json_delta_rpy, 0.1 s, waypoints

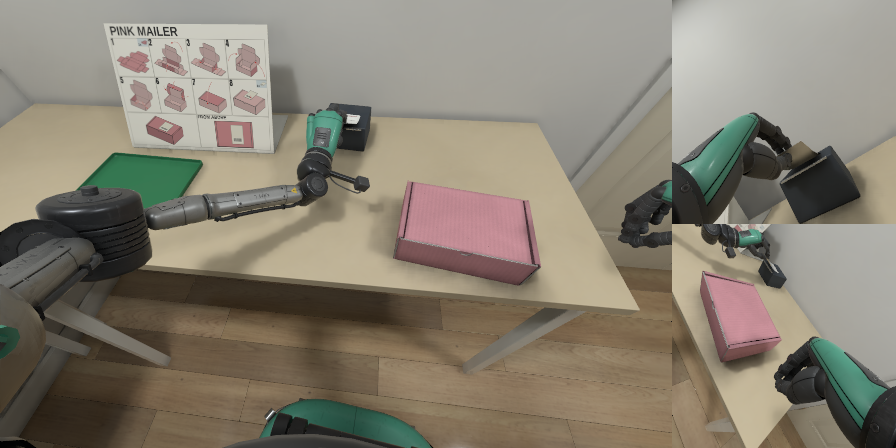R 463 -362 925, 7 5 -100, 80 59 9, 0, tips 14 41 124, 21 51 126, 4 51 125, -13 51 122, -28 53 109. L 732 143 891, 90 -2 -43, -43 1 -90, 0, tips 15 -44 123, 23 -55 125, 6 -56 125, -10 -41 58, -21 -40 53. Base. Head 12 45. Camera 133 17 1286, 60 15 -79, 20 -98 -3

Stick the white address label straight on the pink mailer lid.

{"right": {"position": {"x": 0.8, "y": -0.4, "z": -0.3}, "rotation": {"roll": 0.3, "pitch": 0.4, "yaw": 0.0}, "thumb": {"thumb_x": 1.0, "thumb_y": 3.1, "thumb_z": -0.4}, "index": {"index_x": 0.4, "index_y": -2.6, "index_z": -1.1}, "middle": {"middle_x": 0.0, "middle_y": -0.1, "middle_z": -0.1}, "ring": {"ring_x": 0.0, "ring_y": -0.1, "ring_z": 0.0}, "little": {"little_x": 0.0, "little_y": -0.1, "little_z": 0.0}}, "left": {"position": {"x": -41.4, "y": 1.2, "z": 66.6}, "rotation": {"roll": 0.1, "pitch": -0.3, "yaw": 0.2}, "thumb": {"thumb_x": 1.2, "thumb_y": -7.8, "thumb_z": -3.2}, "index": {"index_x": -1.1, "index_y": 6.2, "index_z": -2.3}, "middle": {"middle_x": -0.2, "middle_y": 4.6, "middle_z": -2.1}, "ring": {"ring_x": -0.1, "ring_y": -0.3, "ring_z": -0.6}, "little": {"little_x": 0.3, "little_y": -0.9, "little_z": -1.3}}, "base": {"forward": 0.5, "left": -0.1, "turn_left": 0.0}, "head": {"pan": 0.2, "tilt": 0.0}}
